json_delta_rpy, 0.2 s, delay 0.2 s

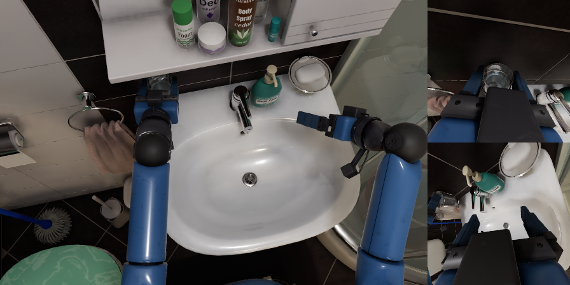R 571 -286 157, 62 34 -71, -5 -88 -46, 94. L 746 69 158, 91 -16 -37, -18 -98 0, 63. Camera 281 34 916, 35 -8 -93, -21 -98 0

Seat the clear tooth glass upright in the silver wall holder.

{"left": {"position": {"x": 0.6, "y": -0.1, "z": -3.5}, "grip": 0.50}}
